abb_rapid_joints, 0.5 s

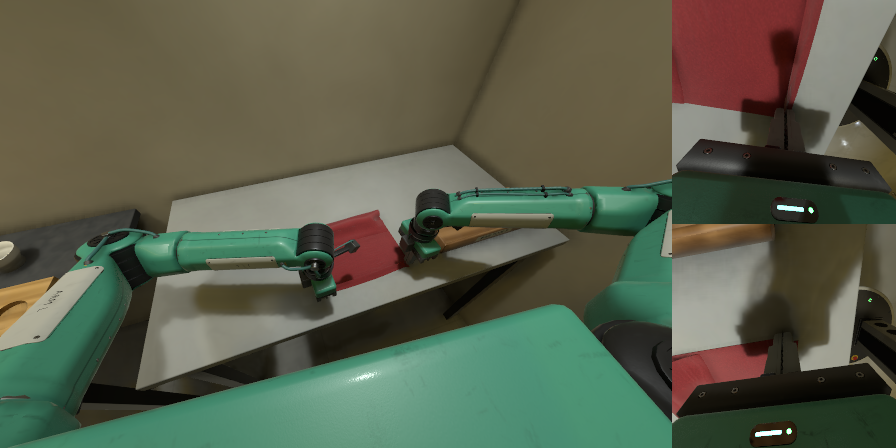R joints 79 68 -102 128 73 -76 -35, 416 -305 14, -1 0 -100, -99 -13 1, 1. L joints 68 15 -92 117 -112 93 19, 378 -36 14, 0 0 -100, -99 -13 0, 2. Torso joints 649. Base. Head -13 50. Camera 129 -19 585, 63 -14 -77, -22 -98 0
T_ROB_R: MoveAbsJ [79.1,67.7,-101.9,127.9,73.2,-75.8,-34.5], vmax, fine, tool0;
T_ROB_R: g_MoveTo 0.6;
T_ROB_L: MoveAbsJ [68.3,14.7,-92.0,116.8,-112.4,92.7,19.2], vmax, fine, tool0;
T_ROB_L: g_MoveTo 1.8;
Set_torso [648.6];
Set_base [0.0,0.0,0.0];
Set_head [-12.8,49.9];

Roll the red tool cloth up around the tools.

T_ROB_R: MoveAbsJ [83.0,66.4,-98.2,126.3,79.1,-80.2,-36.2], vmax, fine, tool0;
T_ROB_R: g_MoveTo 0.0;
T_ROB_L: MoveAbsJ [72.1,15.4,-88.0,115.8,-107.2,94.8,16.7], vmax, fine, tool0;
T_ROB_L: g_MoveTo 0.0;
